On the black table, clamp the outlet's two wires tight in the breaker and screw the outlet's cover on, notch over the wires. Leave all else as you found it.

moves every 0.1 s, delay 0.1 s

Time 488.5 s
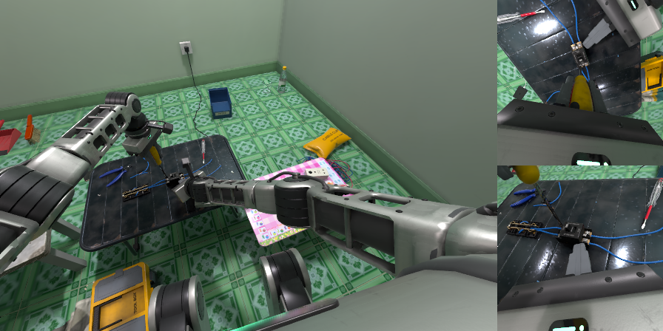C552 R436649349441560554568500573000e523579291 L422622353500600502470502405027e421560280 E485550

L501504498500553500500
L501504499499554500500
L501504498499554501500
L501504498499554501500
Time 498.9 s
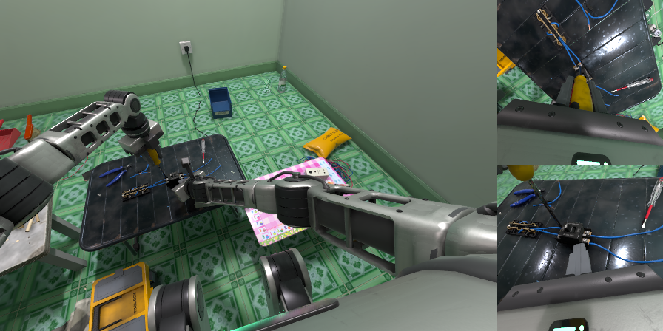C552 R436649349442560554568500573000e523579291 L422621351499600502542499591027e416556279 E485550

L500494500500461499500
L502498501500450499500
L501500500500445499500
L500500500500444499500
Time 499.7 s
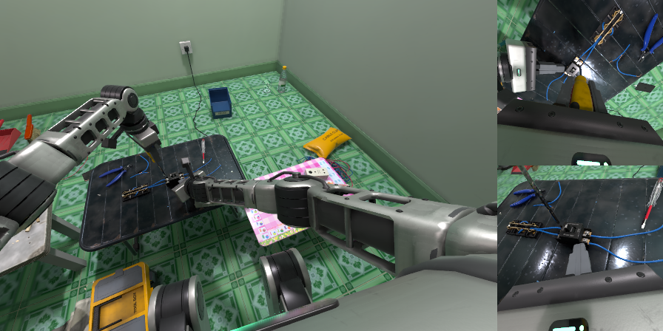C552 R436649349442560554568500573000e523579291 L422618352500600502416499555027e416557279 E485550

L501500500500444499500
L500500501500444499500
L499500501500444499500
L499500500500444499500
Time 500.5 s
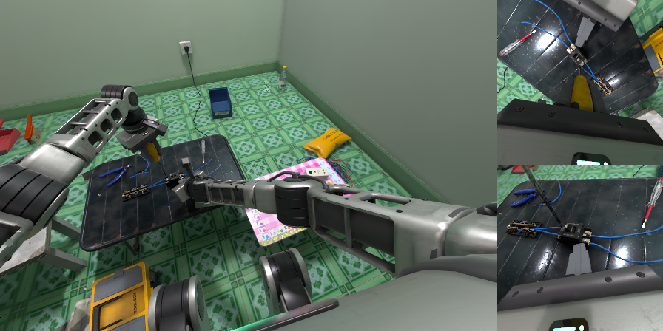C552 R436649349442560554568500573000e523579291 L422618352500600502458502409027e419560279 E485550

L500500500500444500500
L500500500500444499500
L500501500500444499500
L499501500500446500500
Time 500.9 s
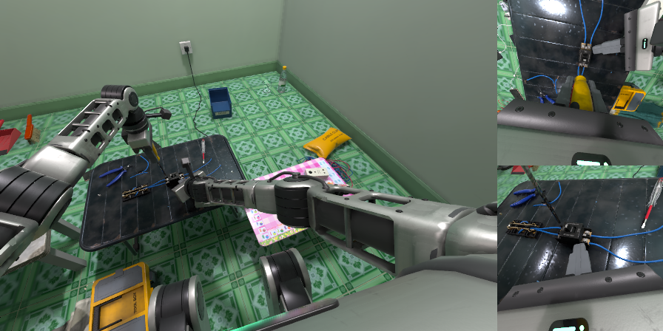C552 R436649349442560554568500573000e523579291 L422618352500600502541502409027e421561279 E485550

L500501499500456500500
L500501499501469499500
L500500500501484500500
L500500500500495500500
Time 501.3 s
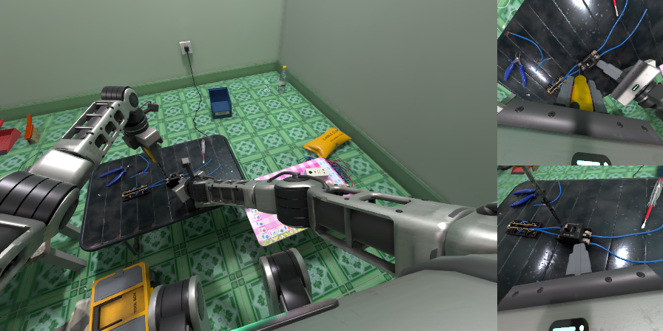C552 R436649349442560554568500573000e523579291 L422619352500600502587501450027e422563279 E485550

hold
hold
L500500500500500500500
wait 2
L500503500500501500500
L499505500
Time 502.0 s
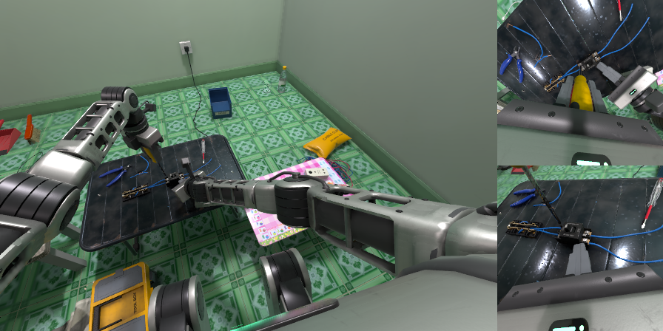C552 R436649349442560554568500573000e523579291 L422619352500600502591501458027e422563279 E485550

L499506499500501500500
L500505499
L500503500
L500502500
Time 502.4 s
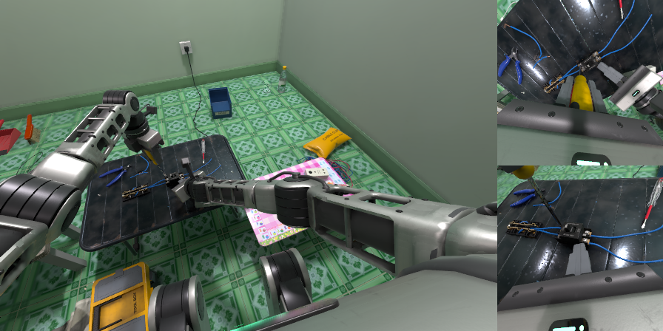C552 R436649349442560554568500573000e523579291 L421621352500600502590501457027e423563279 E485550

hold
L500501500
L500501500
hold
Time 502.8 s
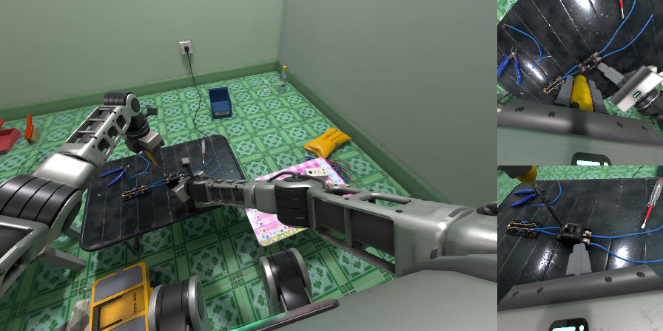C552 R436649349442560554568500573000e523579291 L421622352500600502590501457027e423564279 E485550

hold
L500500500
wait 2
L500502499500511500500
L500504499500523501500
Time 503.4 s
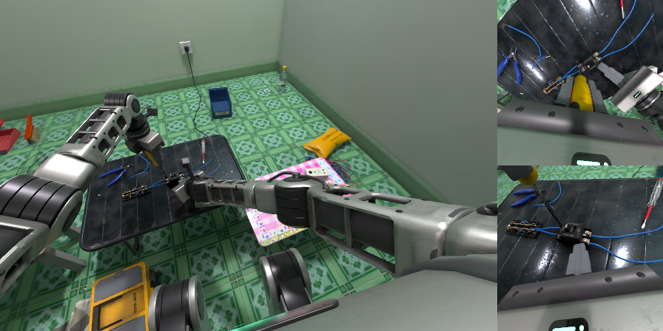C552 R436649349442560554568500573000e523579291 L421622352500600502589501455027e423564279 E485550

L500504499500532501500
L500504499499539501500e495496499
L500504499499542501500
L500504499499542501500
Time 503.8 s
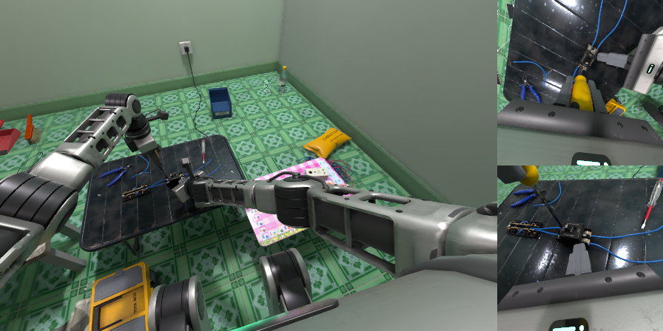C552 R436649349441560554568500573000e523579291 L422622352499600502561502421027e421563279 E485550

L500504499500540500500
L500505498500540500500
L501506498499543501500
L501507497499547501500
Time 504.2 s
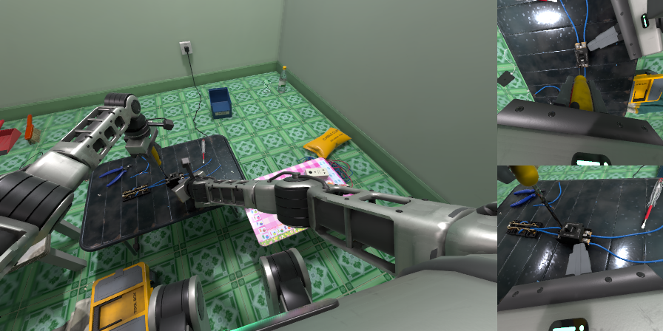C552 R436649349441560554568500573000e523579291 L422622352499600503495503400027e420562278 E485550

L501509496499548501500
R500501501 L501510495499548500500
L501511494498548500500
L501513494498547500500
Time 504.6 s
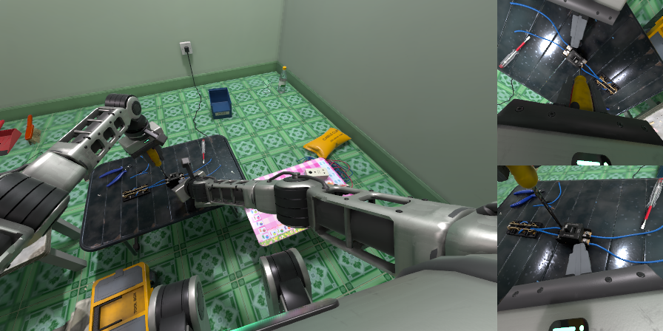C552 R436649350441560554568500573000e523579291 L422622352499600504437502422027e419562278 E485550

L501514493498545501500
L501514493498544501500e496501498
L501515493497543500500
R500501501 L501515493497541500500
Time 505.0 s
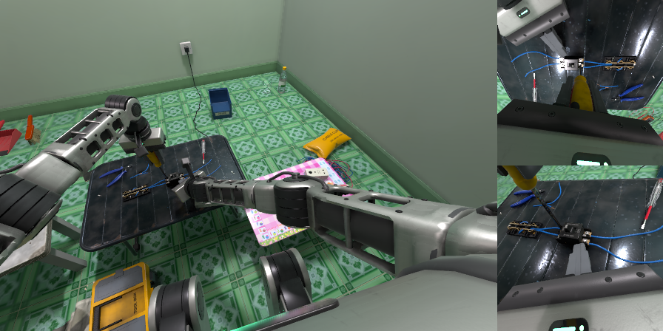C552 R436649350441560554568500573000e523579291 L422623351499600505401500488027e416562277 E485550

L501515493497540501500
L500515493497539500500
L500515493497537500500
L500515493497535501500
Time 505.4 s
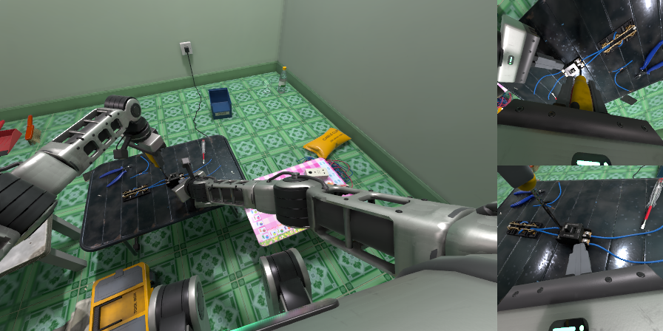C552 R436649350441560554568500573000e523579291 L422623351500600505411498546027e415561277 E485550

L500514494497533501500
L500514494496530500500
L500515493496525500500
R499501502 L500515493497521501500
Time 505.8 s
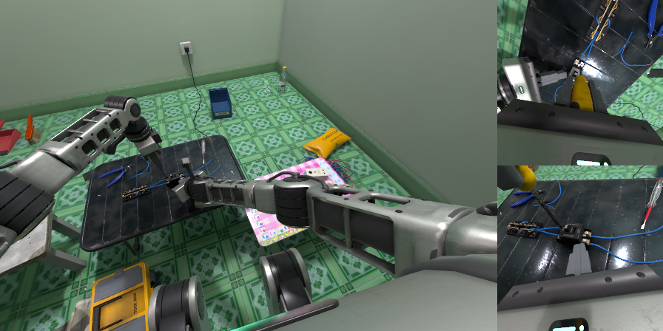C552 R436649350441560554568500573000e523579291 L422623351500600505442496582027e414560277 E485550

L500514493497512500500
hold
R500501500 L499514493496501499500
hold
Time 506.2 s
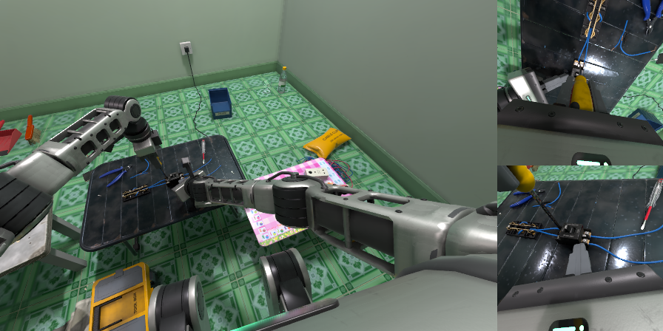C552 R436649350442560554568500573000e522579291 L423623351500600505455495589027e414560277 E485550

hold
L500514493496505500500
L500514493496509500500
L500514493496510500500
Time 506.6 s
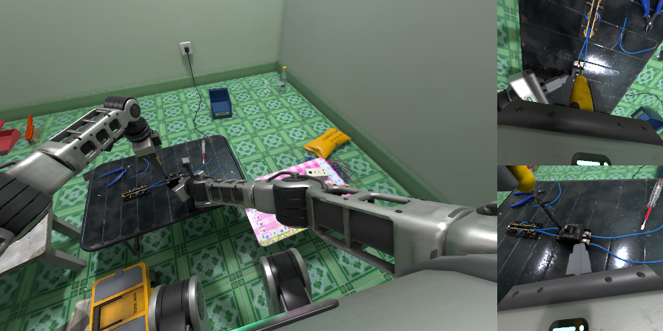C552 R436649350441560554568500573000e522579291 L423623351500600505460495592027e414560277 E485550

L499514493496508500500
L499514493496505500500
hold
hold
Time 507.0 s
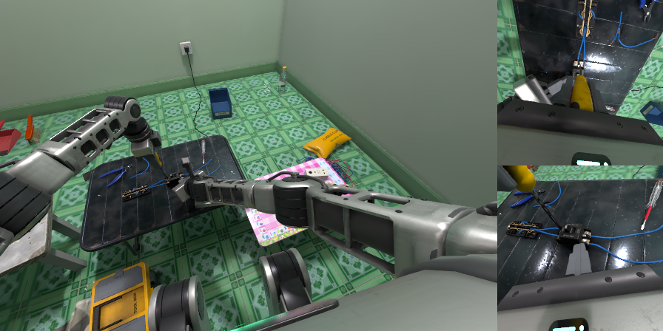C552 R436649350441560555568500573000e522579291 L423623351500600505469495595027e414560277 E485550

L499514493496504500500
L499514493496509500500
L499514493496510500500
L499514493496508500500
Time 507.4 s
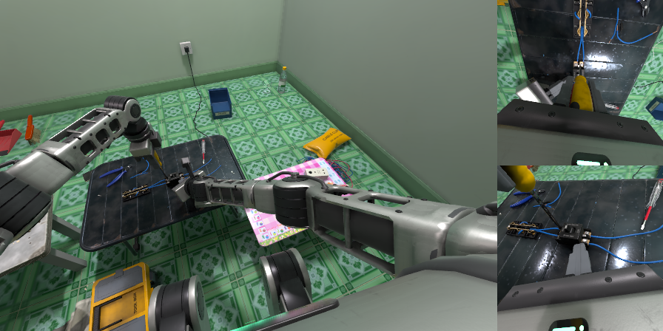C552 R436649350441560555568500573000e522579291 L423623351500600505478495597027e414560277 E485550

L499514493496505500500
hold
hold
L499514493496504500500
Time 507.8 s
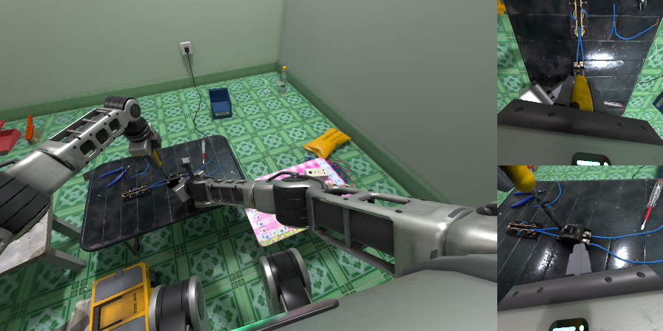C552 R436649350441560555568500573000e522579291 L422623351500600505484495599027e414560277 E485550

L499514493496509500500
L499514493496510500500
L499514493496508500500
L499514493496505500500
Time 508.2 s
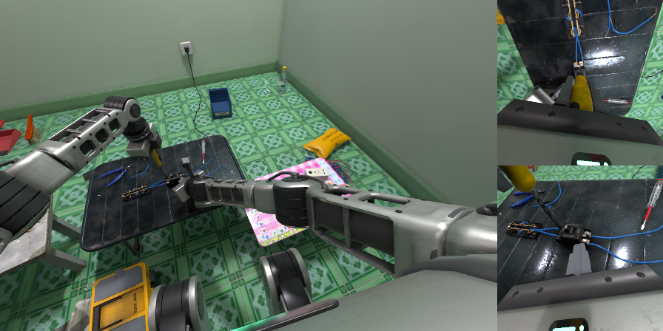C552 R436649350441560555568500573000e522579291 L422623351500600505496495600027e413560277 E485550

hold
hold
L499514493496505500500
L499514493496509500500e502500501
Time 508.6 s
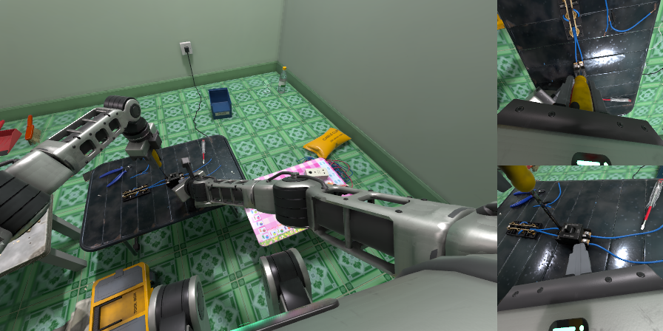C552 R436649350441560555568500573000e522579291 L422623351500600505500495600027e413560277 E485550

L499514493496509500500
L499514494496508500500
L499514494496505500500
hold
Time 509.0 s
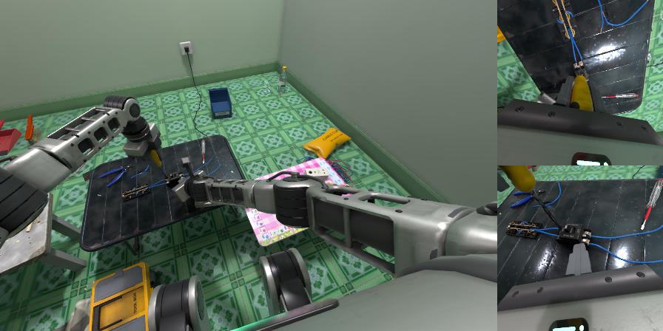C552 R436649350441560555568500573000e522579291 L422622351500600505513496599027e413558277 E485550

L499514493497500500500
hold
hold
L499514494496505500500
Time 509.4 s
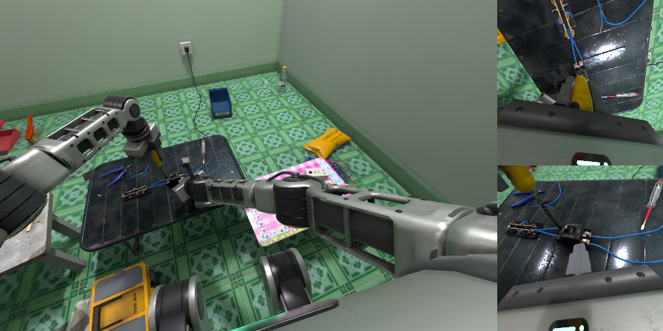C552 R436649350441560555568500573000e522579291 L422622351500600505514495599027e413558277 E485550

L499514494496509500500
L500514493497510501500
L500514493497508501500
L499514494
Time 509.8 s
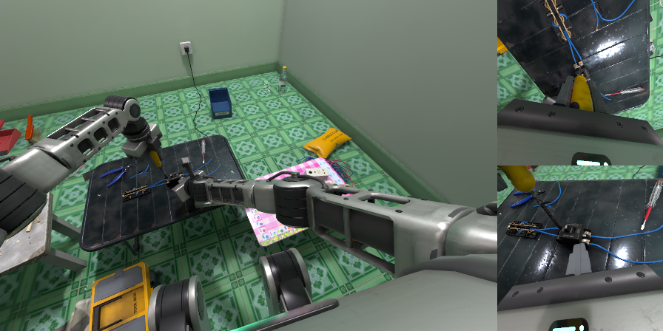C552 R436649350441560555568500573000e522579291 L422623350500600505526495596027e413558277 E485550

hold
L499514494497501500500
hold
hold
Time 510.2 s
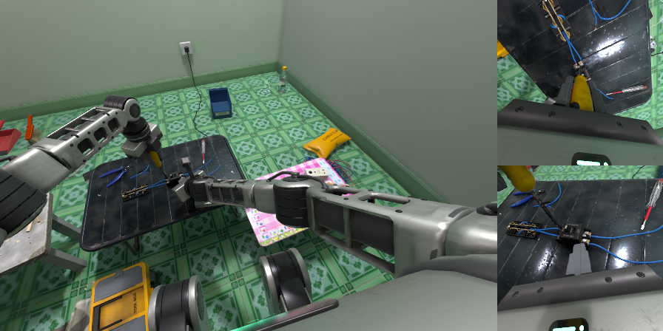C552 R436649350441560555568500573000e522579291 L422623350500600505529495596027e413558277 E485550

L499514494497505500500
L499514494497509500500
L499514494496510500500
L499514494496508500500
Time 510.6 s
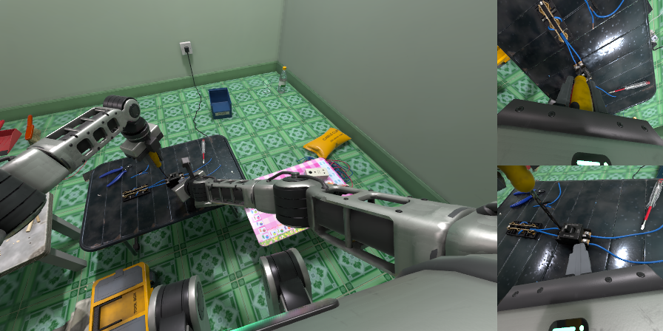C552 R436649350441560555568500573000e522579291 L422623350500600505537495593027e412558277 E485550

L500514494497504500500
hold
L499514494497501500500
hold
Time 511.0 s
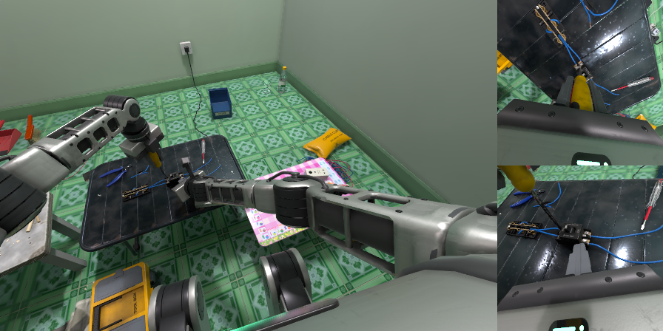C552 R436649350441560555568500573000e522579291 L422622351500600505542496591027e413558277 E485550

hold
hold
L499510496
L499506498
L499503500
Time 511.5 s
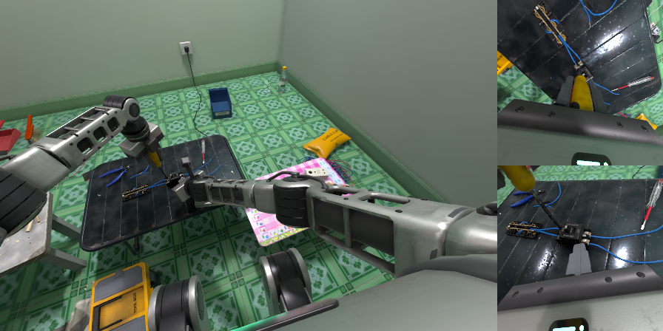C552 R436649350441560555568500573000e523579291 L422622351500600504543496590027e413558277 E485550

L499500501
L499498501
R500501500 L500497500
L500495500
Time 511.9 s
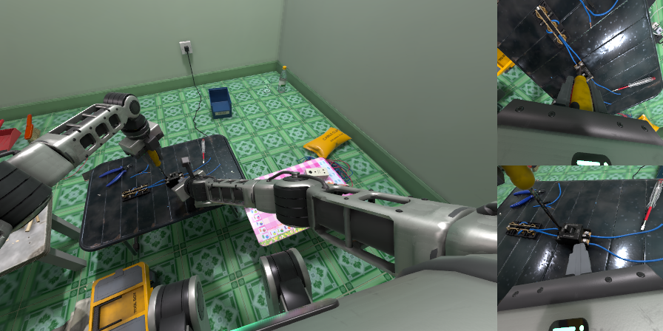C552 R436649350441560555568500573000e523579291 L422622351500600502543498590027e415557279 E485550

L500494500500498500500
L500492501500488500500
L500492500500476500500
L500495500500462499500
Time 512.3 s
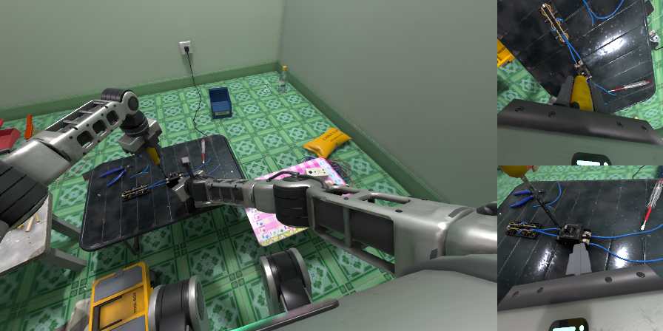C552 R436649350441560555568500573000e523579291 L422619351500600502530498595027e414556279 E485550

L500499500500451499500
L500501501500447499500
L501500501500446499500e502500501
L500500501500446499500
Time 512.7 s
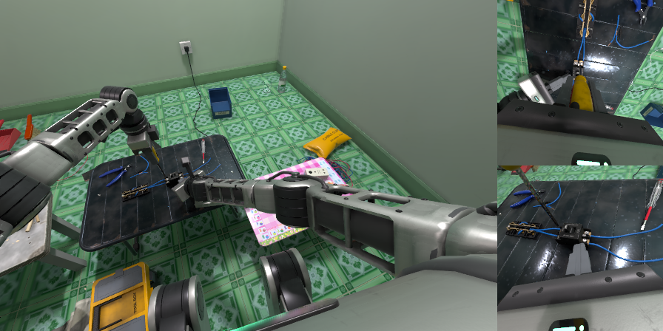C552 R436649350441560555568500573000e523579291 L422618351500600502458498591027e415557278 E485550

L499500501500446499500
L499501501500446499500
L499500501500446499500
L500500501500446499500
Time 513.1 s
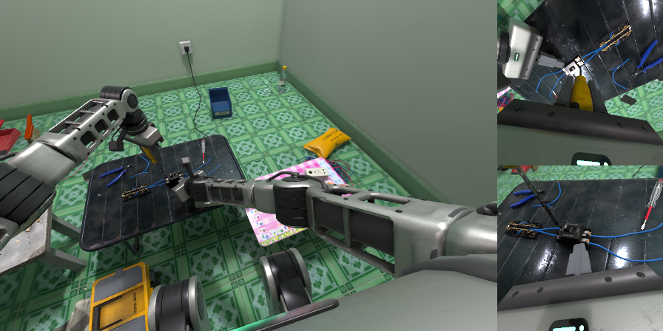C552 R436649350442560555568500573000e523579291 L422618351500600502409499540027e416558279 E485550

L500500501500446499500
L499500501500446499500e502500501
L499500501500446499500
L499499501500446499500
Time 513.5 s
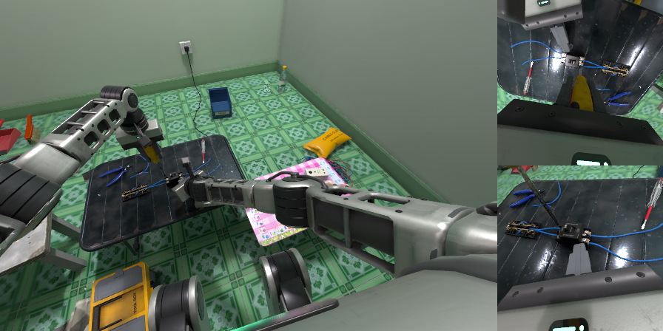C552 R436649350442560554568500573000e522579290 L422618352500600502413501451027e417559279 E485550

L500500500500446499500
L500501500500446499500
L500501500500446500500
L499501500500445500500
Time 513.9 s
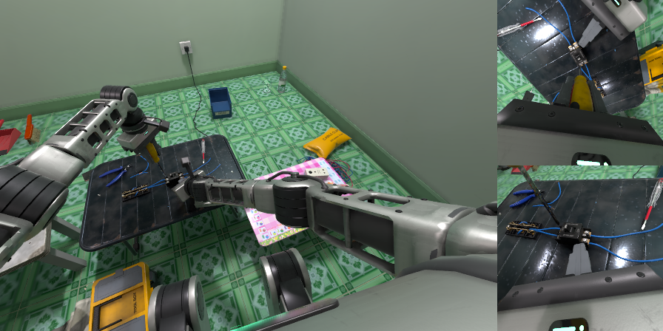C552 R436649350442560554568500573000e522579291 L422618352500600502478502403027e419560279 E485550

L499501500500447499500
L500501500500458499500e500500499
L500501499500470500500
L500500500500483500500
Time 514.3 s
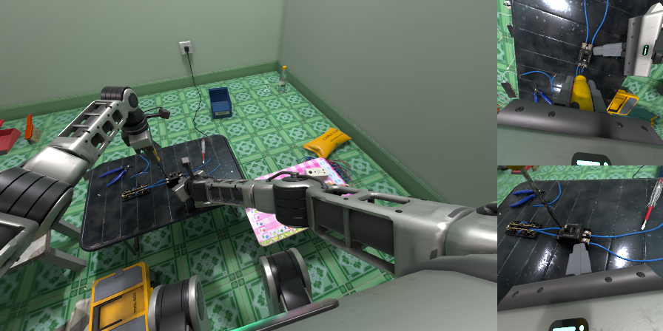C552 R436649350441560554568500573000e522579291 L421619352500600501546501411027e421561279 E485550

hold
hold
hold
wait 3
L499503500
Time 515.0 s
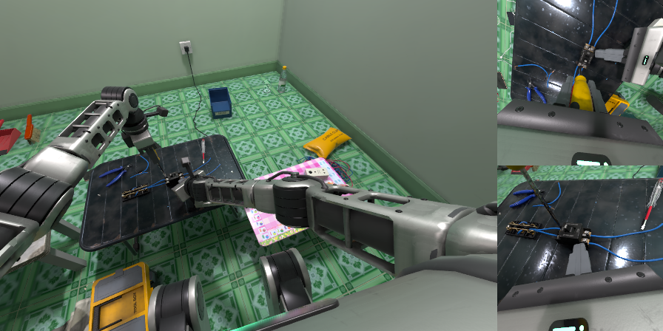C552 R436649350442560554568500573000e522579291 L421619352500600501555501416027e421561279 E485550

L499506500
L500507500
L500505500
L500503500
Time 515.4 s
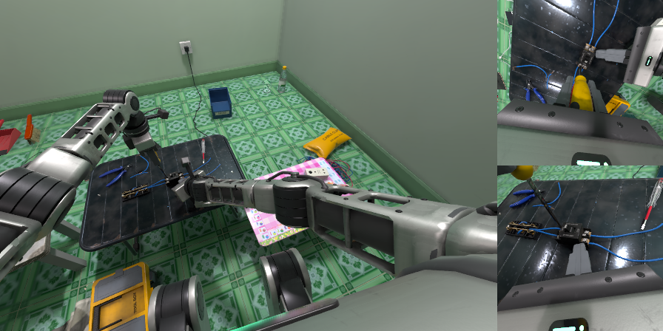C552 R436649350442560554568500573000e522579291 L421621352500600501555501416027e421561279 E485550

L500502500
L500502500
hold
L500501500
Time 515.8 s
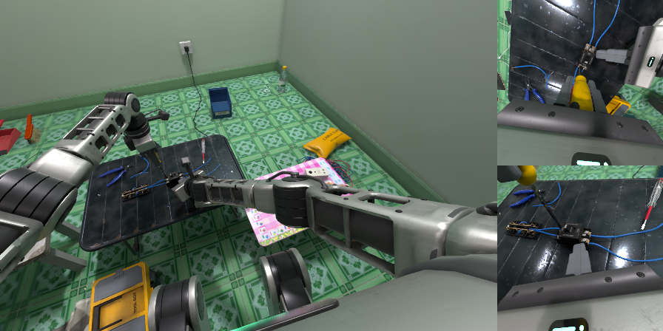C552 R436649350442560554568500573000e522579291 L421622352500600501555501416027e422561279 E485550

L500501500
L500502500
L500502499
hold
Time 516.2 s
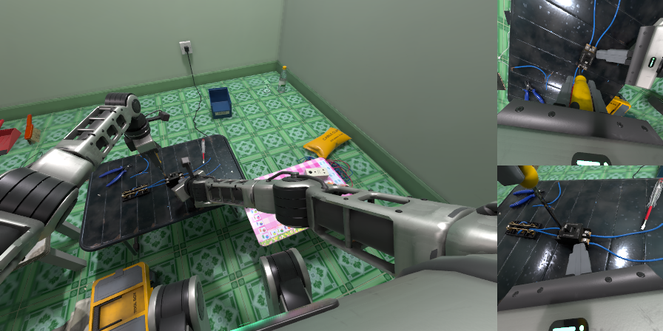C552 R436649350441560554568500573000e522579291 L421623352500600501555501416027e422561279 E485550

hold
hold
L500504498500507500500
L500506497500516500500
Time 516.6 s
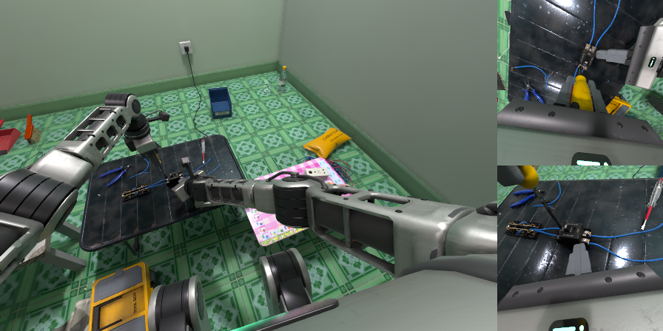C552 R436649350441560554568500573000e522579291 L421623352500600502553502416027e422562279 E485550

L500507497500526500500
L501508497499534501500
L501509496499540501500
R500500501 L501510495498544500500
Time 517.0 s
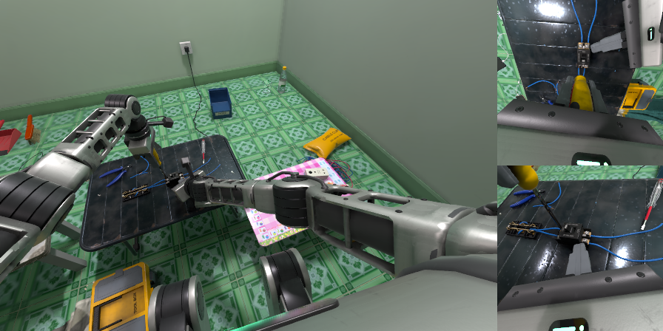C552 R436649350441560554568500573000e522579291 L421623352499600503521503402027e420563278 E485550

L501511495498545500500
L502512494498544500500
L502513494497540500500
L502514494497535500500
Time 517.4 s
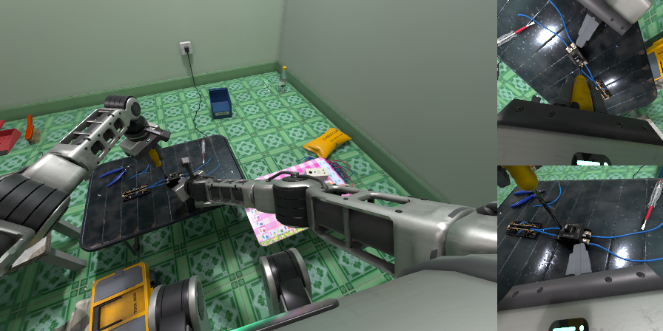C552 R436649350441560554568500573000e522579291 L421623352499600504451503413027e419563278 E485550

L502514493497528500500
L501515493497521499500
L501515493496512499500
L501515493496505499500
